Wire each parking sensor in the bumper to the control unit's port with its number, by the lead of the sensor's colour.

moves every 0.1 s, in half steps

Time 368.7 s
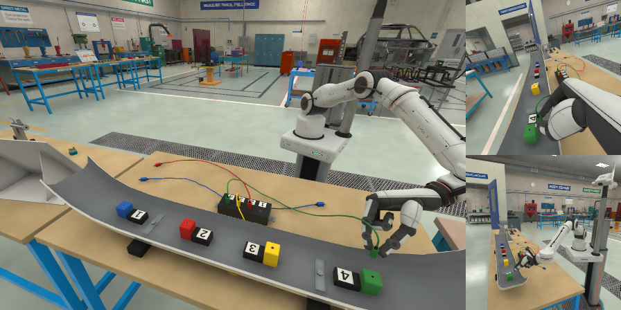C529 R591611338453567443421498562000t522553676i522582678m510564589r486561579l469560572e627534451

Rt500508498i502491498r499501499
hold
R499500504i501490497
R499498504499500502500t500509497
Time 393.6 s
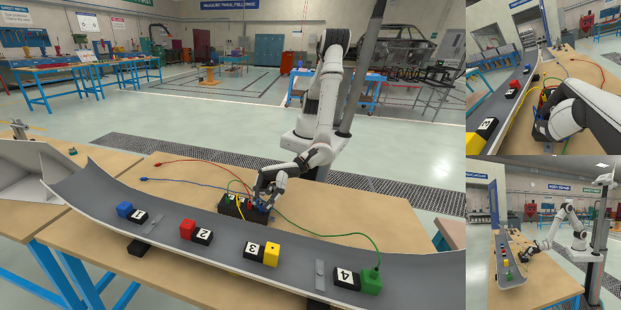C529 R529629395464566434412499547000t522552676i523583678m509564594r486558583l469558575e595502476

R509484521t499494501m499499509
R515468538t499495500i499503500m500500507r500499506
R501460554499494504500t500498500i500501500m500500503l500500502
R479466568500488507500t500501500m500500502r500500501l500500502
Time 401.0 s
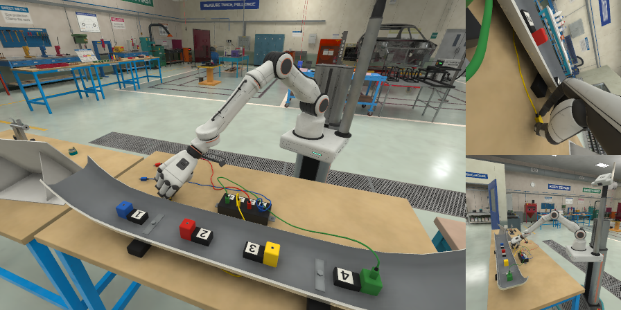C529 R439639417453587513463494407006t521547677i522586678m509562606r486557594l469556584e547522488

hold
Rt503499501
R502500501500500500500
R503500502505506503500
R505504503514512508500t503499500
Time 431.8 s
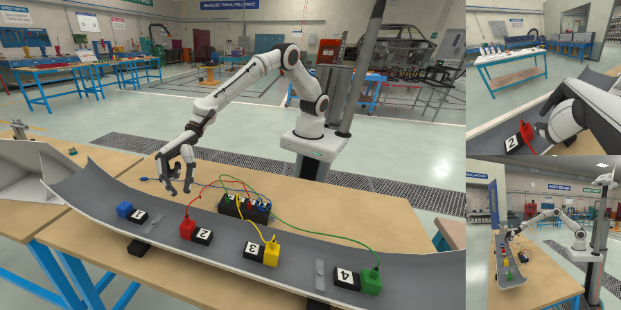C529 R460602383521579443409494460006t521547676i522586678m509562603r486557592l469556583e553514490

R466494562515482528500
R465506556518480527500l501499501
R466514555518480527500l501499501
R469516551518480527500
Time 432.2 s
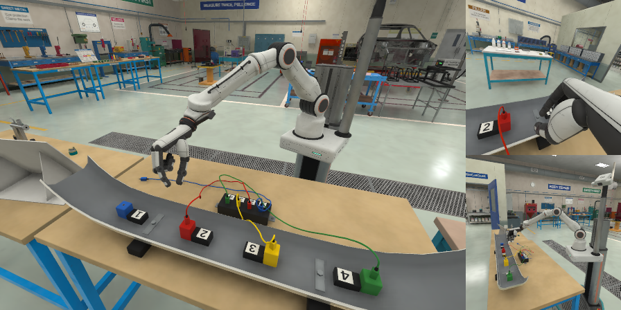C529 R452605396510589456419482445005t521547676i522586678m509562605r486557594l470555584e551514495

R468516553518482527500
R469516551516482526500
R468516553516480526500
R469516551519480525500
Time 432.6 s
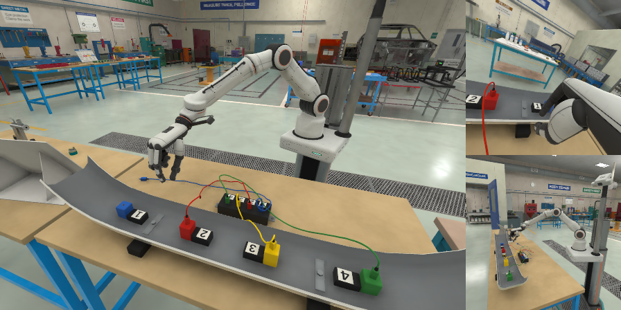C529 R443609408497595468433474431005t521547676i522586678m509562605r486557594l470555584e548515498

R469516551519480525500
R470516550519480525500
R469516551519480525500
R471516551519480525500
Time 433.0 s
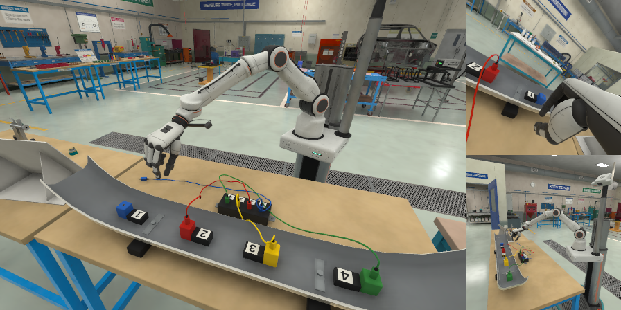C529 R435613419482596480450473418005t521547676i522586678m509562605r486557594l470555584e545517501

R471518551517480524500
R470520552519480525500
R468520553519480525500
R469516551519480525500
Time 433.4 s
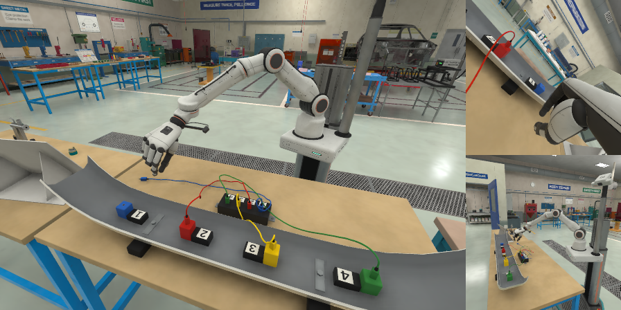C529 R427617431466593489469477408005t521547676i522586678m509562605r486557594l470555584e542519504

R469516551520480524500
R469518554520478524500
R469520551520478524500
R468522553520480524500
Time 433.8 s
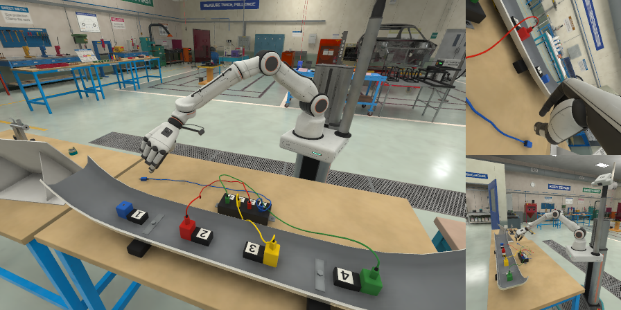C529 R418621442450587495488488401005t521547676i522586678m509562605r486557594l470555584e538522507

R468526546520480524500
R470530540518480523500
R477526525515484518500
R486516512509490511500
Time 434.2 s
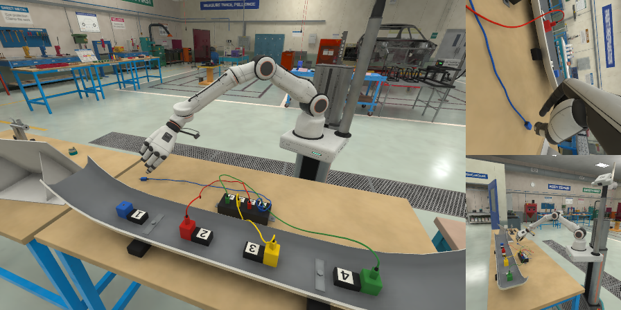C529 R411627450438579497503499400005t521547676i522586678m509562605r486557594l470555584e535527509

R497506505
R502502501
R503498500500500500500
R503498500
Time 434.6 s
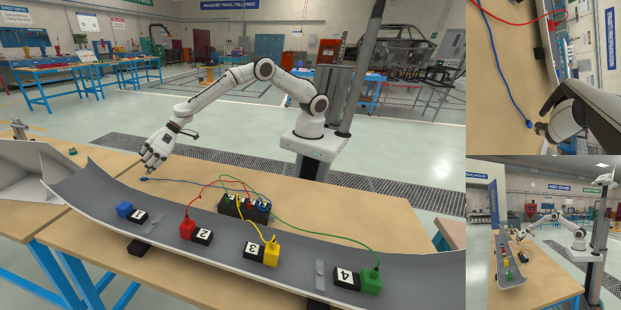C529 R410628450438578497504500400005t521547676i522586678m509562605r486557594l470555584e534528509

hold
hold
R486522500
R470546498502502501500
R471554499
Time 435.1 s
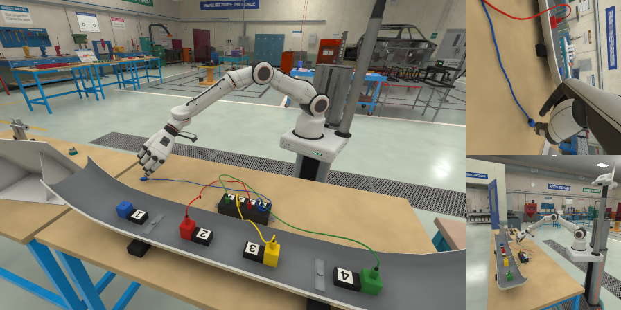C529 R407634450438578498503500400005t521547676i522586678m509562605r486557594l470555584e531534508

R478538499
R490522500
R497514500499500502500
R500506500
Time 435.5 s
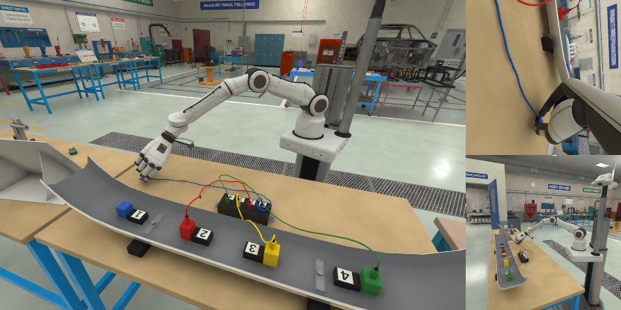C529 R403640449437578498503500400005t521547676i522585678m509562605r486557594l470555584e528541508

hold
Ri500501500
hold
hold
Rt500504500i500497500
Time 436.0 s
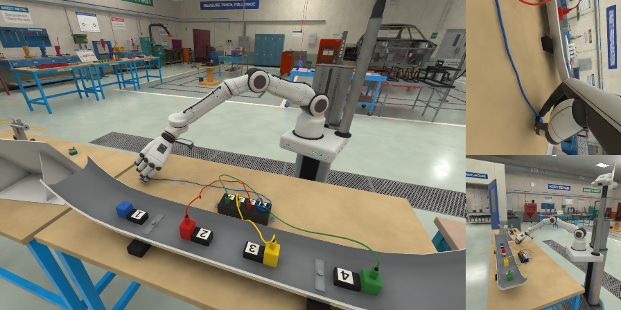C529 R403640449437578498503500400005t521547676i522585678m509562605r486557594l470555584e528541508

hold
Rt500504500i500496500
Rt500504500i500495500
Rt500502499i500497499
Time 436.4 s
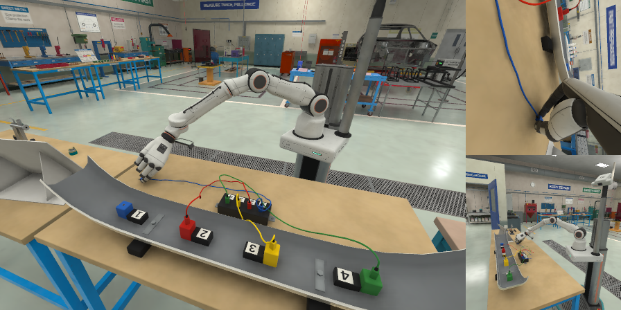C529 R403640449437578498503500400000t521551677i522583679m509562605r486557594l470555584e528541508

R503506502t501509497i502491497m500500497r500500497l500500498
Rt502515495i503484494m500499495r500500496l501500496
Rt502517494i503482493m500500495r500500496l501501496
Ri503482494m500500495r500500496l501501496
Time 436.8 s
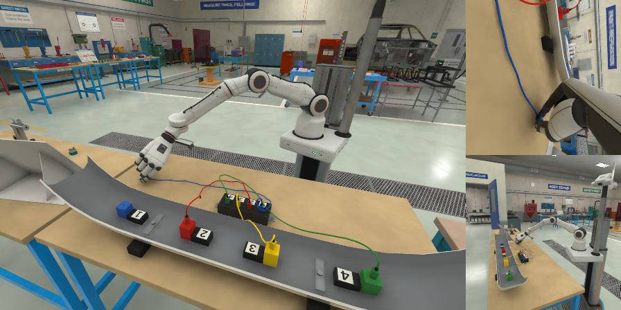C529 R403640449437577498503500400000t521553676i522582678m509562600r486557589l470556580e528541508

Rm500500496r500500496l501501497
Rm500500496r500501496l501501497
Rm500500496r500501496l500501497
Rm500500496r500501496l500501497
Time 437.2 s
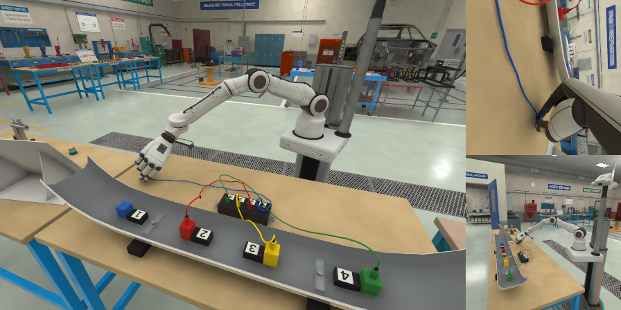C529 R403640449437577498503500400000t521553676i522582678m509562595r486558584l470558576e528541508

R506492502498502499500m500500496r499501496l500501497
R510468503497504498500m500500496l500501497
R510446500490508497500t501514496i502485495m500501496r499502498
R511444495479516495500t502516495i503483494r500502498l500501499
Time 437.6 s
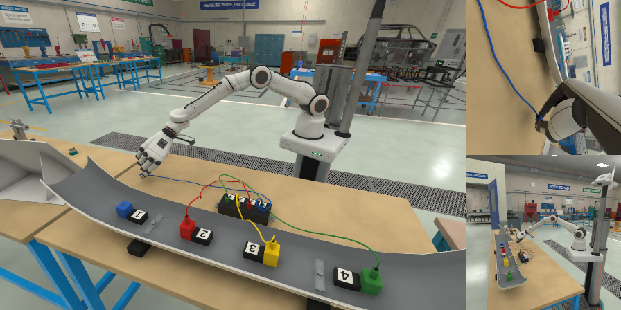C529 R405632449438578496498493400000t521552676i523582678m509563590r486559580l469559573e530536509

R511458491474520492500t501514496i502485495m500501498
R510466485473520490500t502516495i503484494r500502499
R508470481471522492500t502517495i503483494
R508472479471522492500
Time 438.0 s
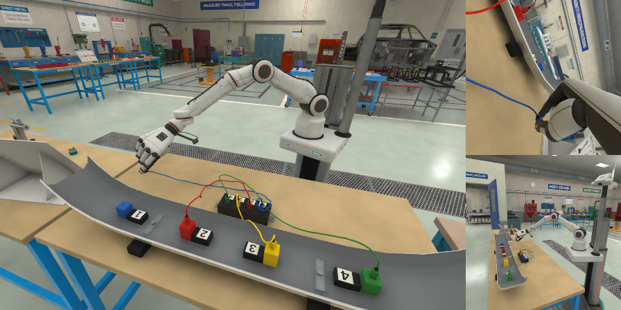C529 R407626445443581489480473406000t521552676i523582678m509564589r486561580l469560572e533530509

R509474480471522492500
R509474480471524492500t502517494
R509474477474524492500
R507474476474522492500
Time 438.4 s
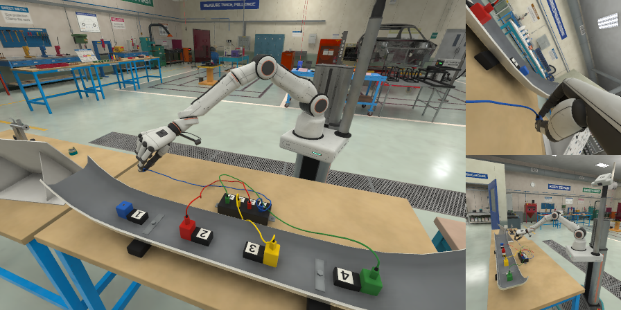C529 R408620440446582482462457418000t521553676i523582678m509564588r486561580l469560572e535526508

R510476475474522492500
R510478475474524492500
R510476473474526492500
R511480471474524492500
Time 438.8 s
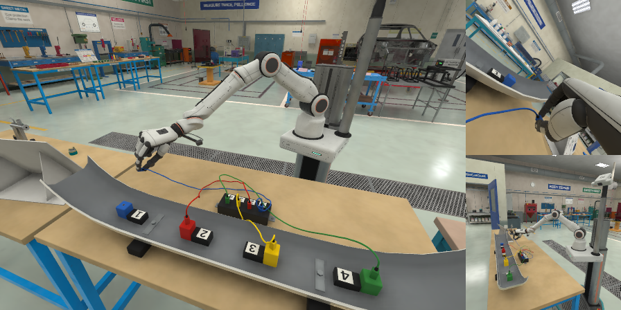C529 R410616434449582475444446437000t521553676i523582678m509564588r486561580l469560572e538523505

R512480472474524492500
R512480472475524490500
R511482471475526490500
R510484468477526491500
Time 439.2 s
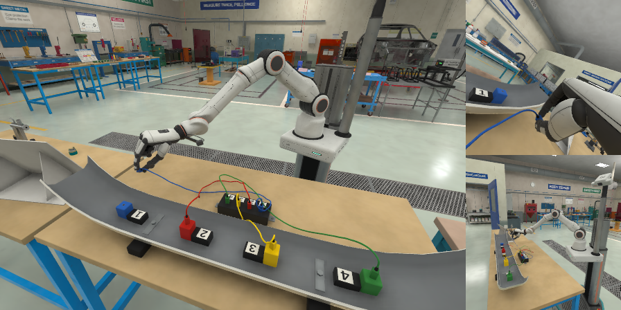C529 R412612427450581469430441460000t521553676i523582678m509564588r486561580l469560572e542521500

R512484469475526490500
R512482469475526490500
R513482468475526490500
R513484468476526488500
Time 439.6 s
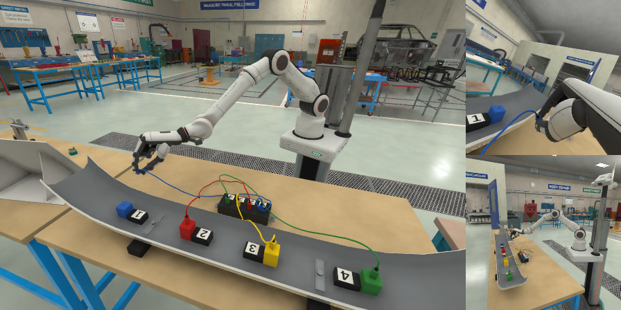C529 R415609420451579463419443486000t521553676i523582678m509564588r486561580l469560572e545520495

R510486468476524488500
R511486466476524488500
R513490468476526488500
R512490469476524488500
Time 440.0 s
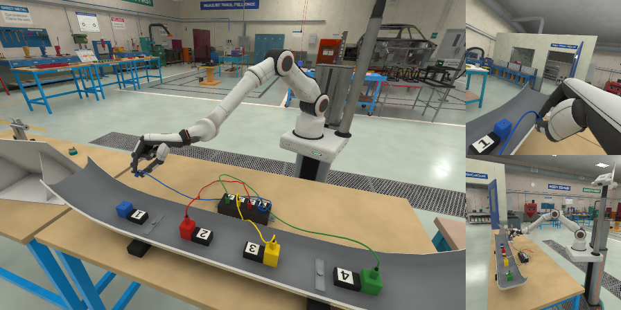C529 R417607412451576458414451511000t521553676i523582678m509564588r486561580l469560572e548520490

R512492469476524488500
R512494469475524487500t503517495
R513498468476522485500
R510500468474522484500
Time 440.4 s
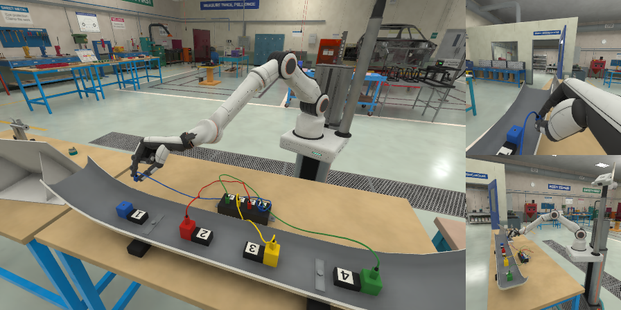C529 R419606405451573452413465534000t522552676i523582678m509564588r486561580l469560572e550522484

R509502470474522484500
R509506470474522484500
R507508473474522484500
R503516475475520483500
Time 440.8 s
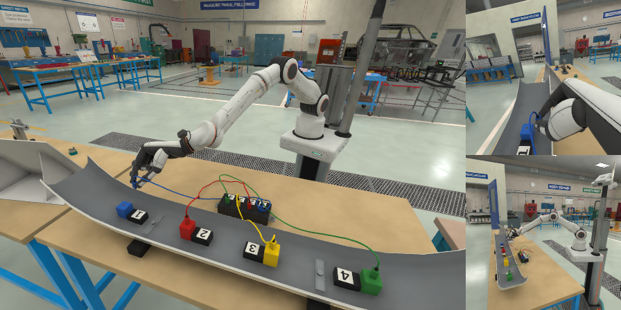C529 R421608398452569446417484554000t522552676i523582678m509564588r486561580l469560572e551526480

R500516483479516485500
R500514490485512490500
R501504496493508495500
R501500498497504498500t503514495i502485495
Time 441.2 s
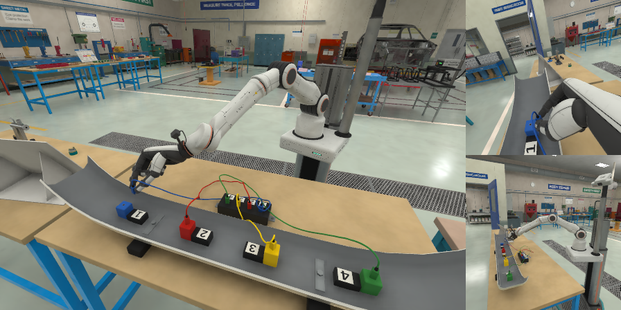C529 R420611395452567443421496562000t522552676i523582678m509564588r486561580l469560572e550530477

Rt503508497i501491497
R500498503t502506498i500493498
Rt502507498
hold
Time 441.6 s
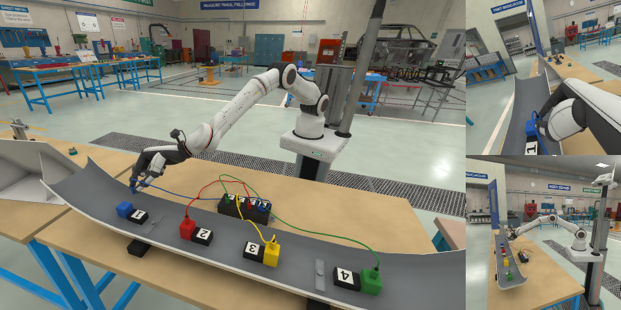C529 R420611395452567443421496562000t522552676i522582678m509564588r486561580l469560572e550531477

hold
R483502483500500497500t501509498i501491497
R465504466499500494500
R467510464t502512496i502488496m500500501
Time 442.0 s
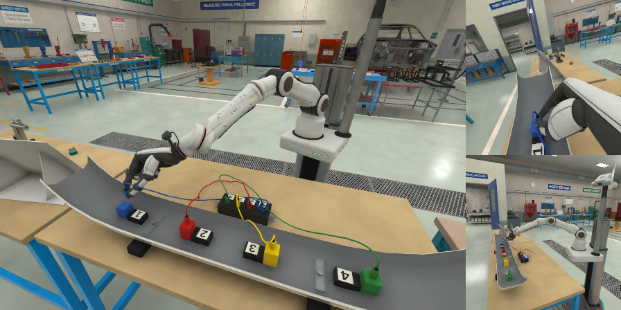C529 R415612390454568443421498562000t522552677i522582678m509564588r486561580l469560572e547538475

R476508475500500497500t502515495i502486495
R488506486t503517494i503484494
R495504497t502519494i503481493
R500502500t501517494i503482494
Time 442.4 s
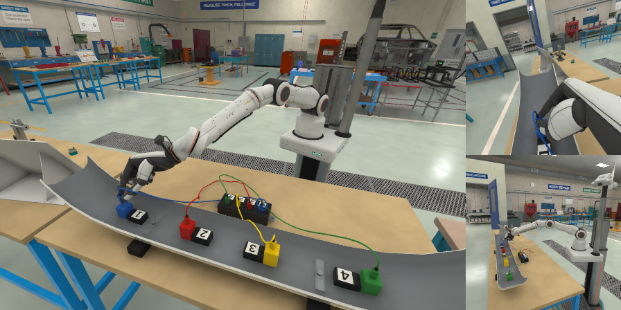C529 R413614387455569443421499562000t522552676i523582678m510564589r486561580l469560572e545546473

Rt500510497i501489497m500501499r499500499
Ri502490497
hold
hold
